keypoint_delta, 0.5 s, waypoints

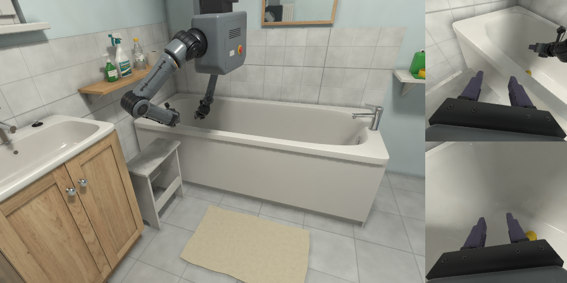R -161 802 1817, -31 60 74, 92 0 38, 45. L -305 656 1417, -21 57 79, 97 0 26, 56. Base. Camera 1309, -3 50 87, 100 5 0

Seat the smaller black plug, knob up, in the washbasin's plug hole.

R500500500 L422398433404502488437502426 B500500500
